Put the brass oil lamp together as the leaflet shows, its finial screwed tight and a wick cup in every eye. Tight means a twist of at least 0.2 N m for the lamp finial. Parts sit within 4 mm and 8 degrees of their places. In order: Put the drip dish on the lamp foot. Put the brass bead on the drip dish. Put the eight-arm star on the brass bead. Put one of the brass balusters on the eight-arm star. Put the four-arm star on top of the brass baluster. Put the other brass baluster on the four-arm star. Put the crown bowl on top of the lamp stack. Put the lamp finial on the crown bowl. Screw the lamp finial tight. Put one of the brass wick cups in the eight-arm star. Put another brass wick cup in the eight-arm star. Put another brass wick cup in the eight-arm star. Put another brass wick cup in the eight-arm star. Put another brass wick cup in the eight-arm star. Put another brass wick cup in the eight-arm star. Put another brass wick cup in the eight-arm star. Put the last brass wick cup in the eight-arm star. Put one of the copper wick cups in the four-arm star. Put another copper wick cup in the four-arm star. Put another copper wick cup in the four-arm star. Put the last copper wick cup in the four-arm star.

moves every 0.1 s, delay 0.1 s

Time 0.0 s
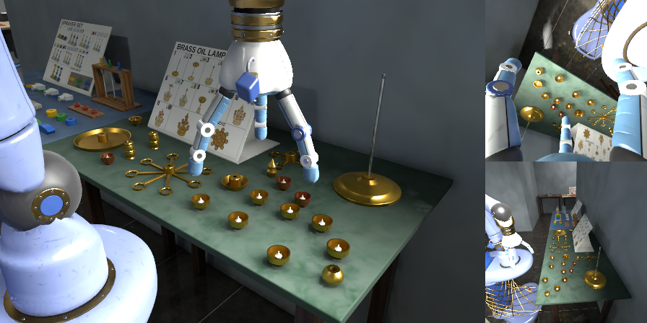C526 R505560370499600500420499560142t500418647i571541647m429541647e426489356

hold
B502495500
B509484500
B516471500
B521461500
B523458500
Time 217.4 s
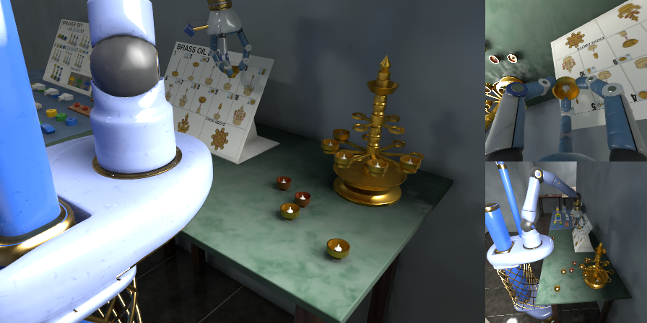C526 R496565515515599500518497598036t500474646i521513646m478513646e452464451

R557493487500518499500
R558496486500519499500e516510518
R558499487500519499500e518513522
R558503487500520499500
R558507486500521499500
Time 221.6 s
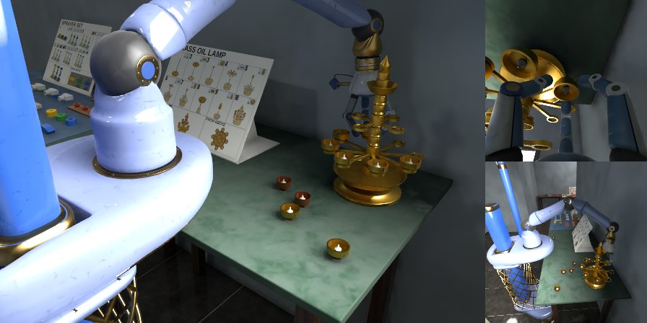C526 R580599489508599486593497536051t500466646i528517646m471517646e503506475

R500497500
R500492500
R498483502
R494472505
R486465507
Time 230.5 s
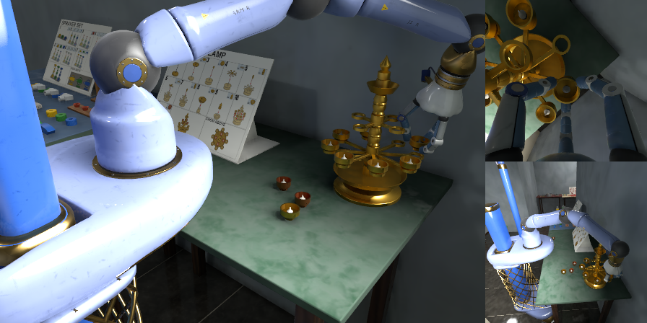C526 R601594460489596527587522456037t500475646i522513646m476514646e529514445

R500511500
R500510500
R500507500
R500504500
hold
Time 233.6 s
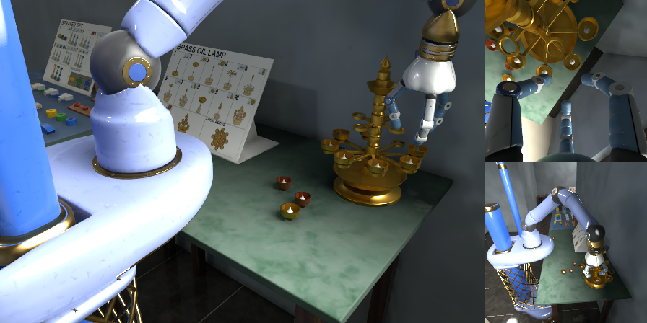C526 R583578435500599514576509435056t500464646i531518646m469518647e513489448

R441513485489513500500e459478521
R441516490488514500500
R441520496488514500500
R441523501489514501500
R444527506489514502500
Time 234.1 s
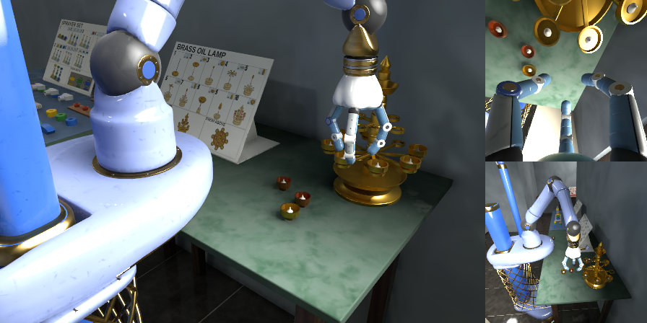C526 R552586429503600494557493418056t500464646i531518646m469518647e491476457

R448531510489513502500
R456534513491510502500
R466534512494507502500e490522529
R479532509496505501500e499521522
R488528506
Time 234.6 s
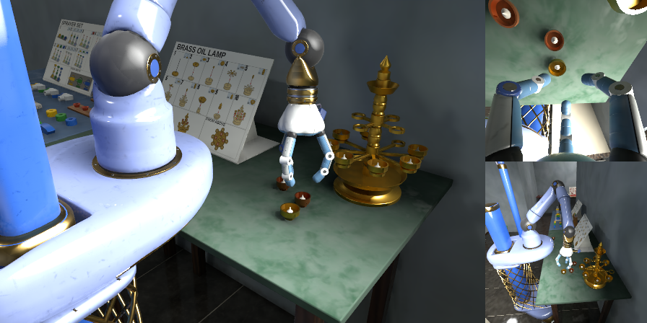C526 R528603433498598479541481411056t500464646i531518646m469518647e479482472

R494520502
R498512500
R500505500
hold
R500500500
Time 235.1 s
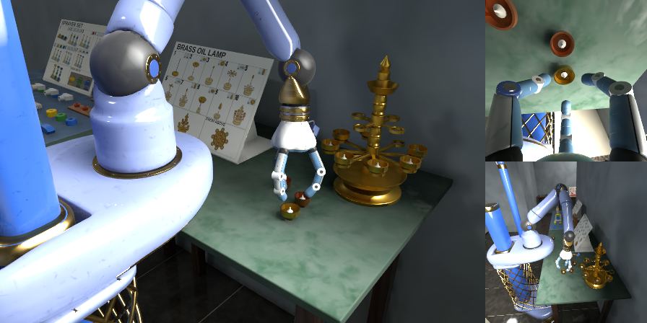C526 R526611434498597478540480410056t500464646i531518646m469518647e482487475

hold
hold
R500503500
R499508500
R499514499
R499518498
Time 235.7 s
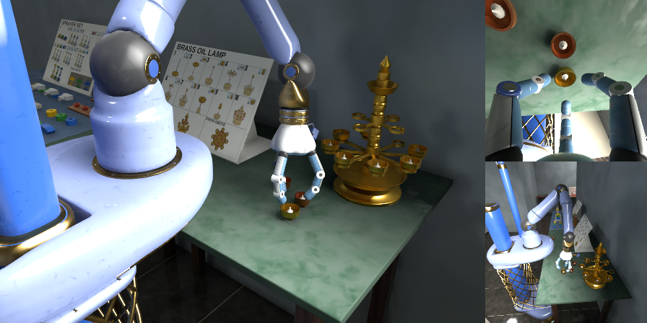C526 R526613434498597478540480410056t500464646i531518646m469518647e483488476

R500518498
R500515499
R500510499
R500506499
hold
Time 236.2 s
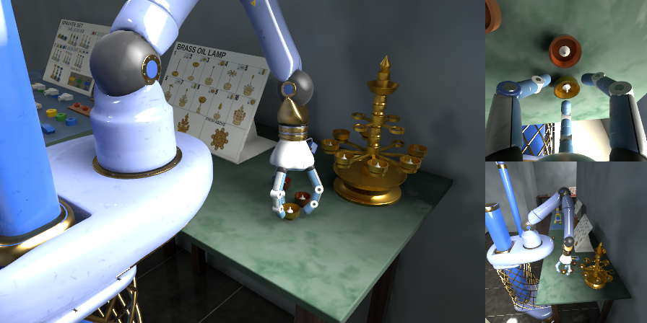C526 R526621433498597478540480410056t500464646i531518646m469518647e490493476

hold
hold
R500500500t500502500i498499500m503499500
Rt500504500i496498500m505497500
hold
Rt500504500i496498500m505497500
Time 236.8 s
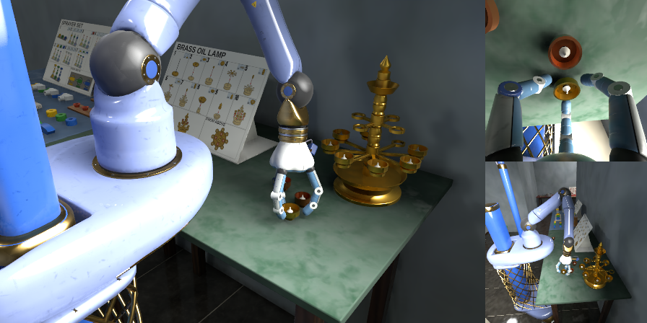C526 R526622433498597478540480410050t500467646i529517646m472516647e491493475

Rt500504500i496498500m505497500
Rt500504501m505497500
Rt500504501i496498501m505497500
Rt500505500i496498500m501500499
Rt500503499i497498499m504498498
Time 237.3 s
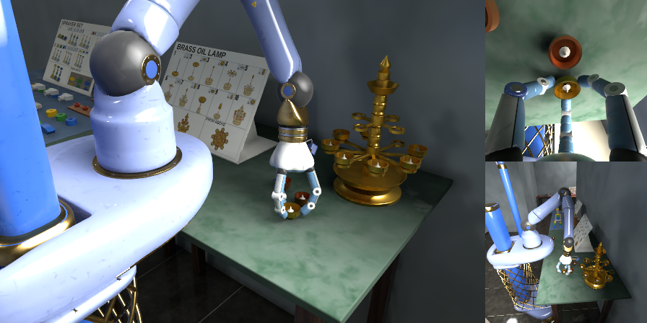C526 R526622433498597478540480410040t500472647i525514647m477513647e491493475

Rt500508497i490494496m512493495
Rt500511495i486492493m516490493
Ri487492494m514491494
R500499500m513492494
R500494500
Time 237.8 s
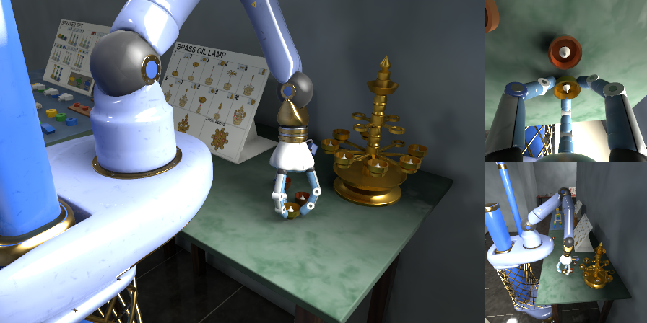C526 R526622433498597478540480410037t500473646i523514646m479512646e491493475

R500488501
R499479505500499500500
R499470512500497500500
R499464524499491500500t500511496i487492494m514492494
R500463536499486501500t500513495i485491493m516491493
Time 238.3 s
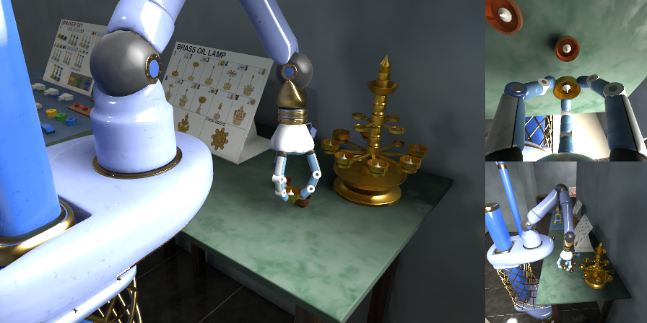C526 R526611437499598478543481412037t500473646i523514646m479512646e483488475

R501464545499482501500t500515494i483490492m518490491e455489504
R503466548500480500500i482490491m519489491e460491501
R505469550500479500500
R509471551499479500500
R513473551499480500500
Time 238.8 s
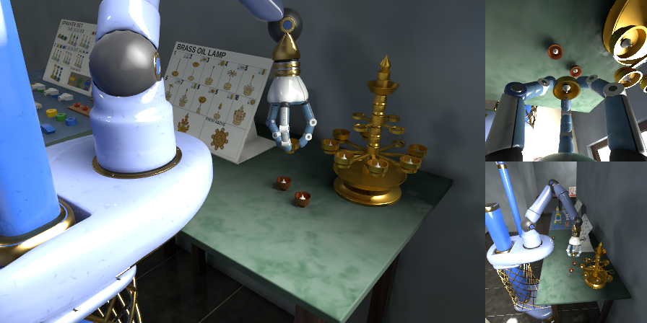C526 R528593461506597479571481432036t500473646i523513646m479512646e461481476

R517474550500480500500
R524476548500481500500
R531479544500481500500
R540485537500481500500
R547489529501482500500
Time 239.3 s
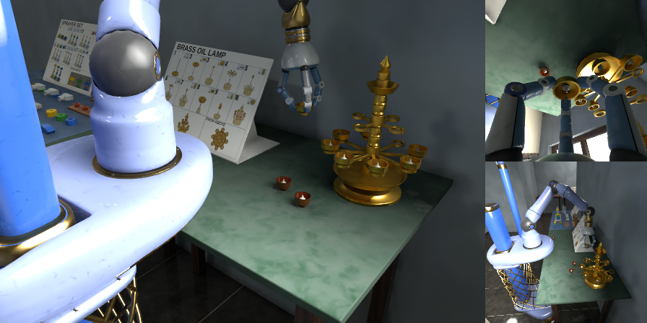C526 R541581487513597481590480462036t500473646i523513646m479512646e461482477

R554495518501482500500
R558501507501482500500e543518502
R558507496501482499500
R557510488501483499500
R555512482501485499500
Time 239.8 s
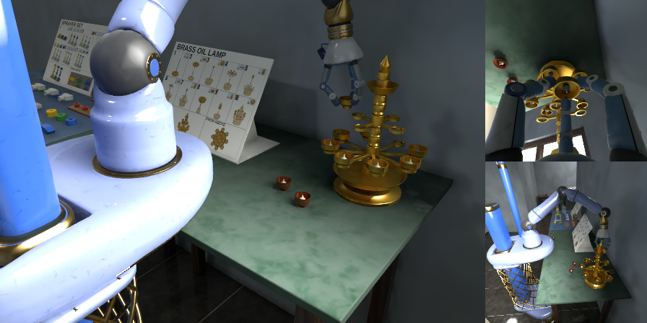C526 R570581492518597486598481493036t500473646i523514646m479512646e482491479

R553515478501488499500
R546516477501491499500
R538516478501495499500
R527516480501497499500i483489492
R518515484
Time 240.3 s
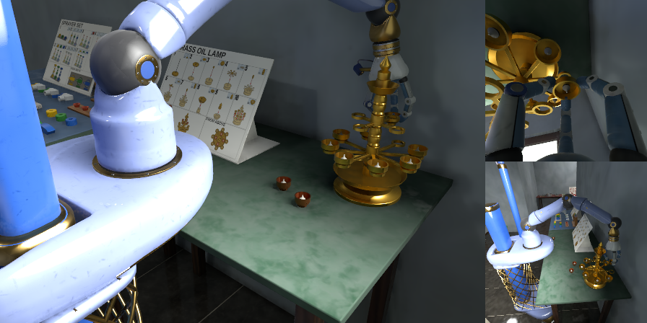C526 R594588482520597490598481509036t500473646i523514646m479512646e504501472

R508511490
R500508495500500500500t500513495i486491494m516491493
Rt500511496i489492495m513493495
R499501499
hold
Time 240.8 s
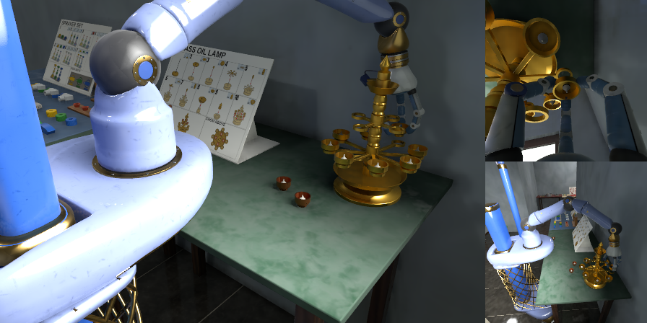C526 R596593478520597490598481510037t500473646i523513646m479512646e508504470

hold
R500502500
R500504499
R501507499
R500509499
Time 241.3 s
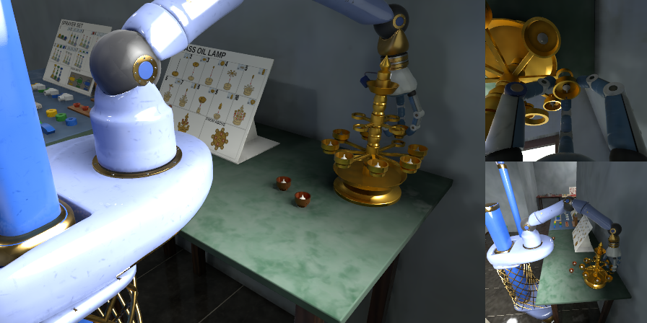C526 R596594478520597490598481510037t500473646i524513646m479512646e508505470

R500510500
R500510500
R500507500
R500504500i487493495m512492494
R500502500
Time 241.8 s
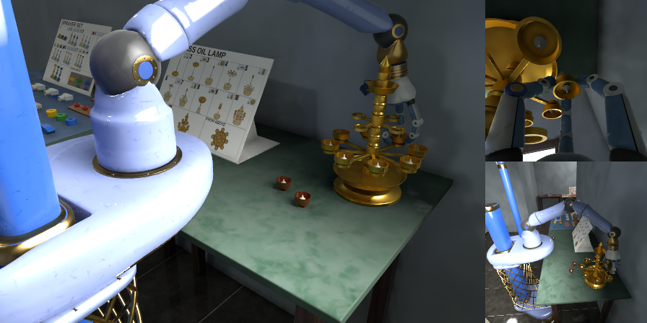C526 R597599477520597490598481510037t500473646i524513646m479512646e509507471

hold
Rt500512496i486491494m515490493
Rt500514495i484490493m517489492
Rt500511496i487492495m513492494
Rt500504499i496497499m505497499
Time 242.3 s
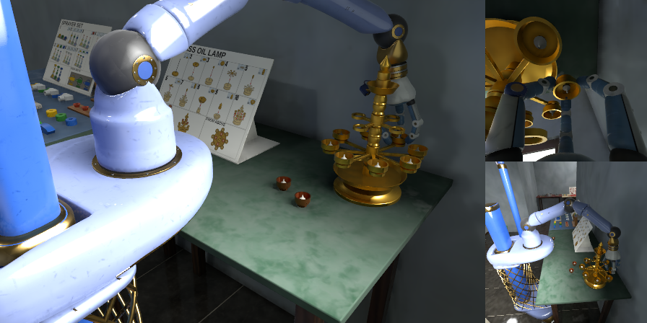C526 R597599477520597490598481510036t500473646i523514646m479512646e509507471

Rt500499500i501500500m499500500
Rt500498500i501501500m499501500
Rt500498500i502501500m499501500
Rt500498500i502501500m498501500
Rt500495500i505503500m494503500
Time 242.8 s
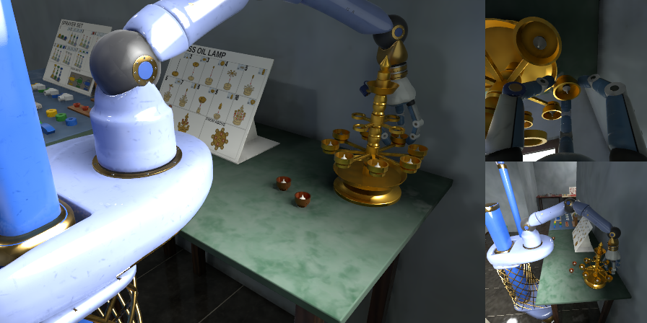C526 R597600477520597490598481510041t500471646i525515646m477514647e509507471

Rt500494500i505503500m492504499
hold
Rm496502500
R499499500
R498495500i501500500e496499503
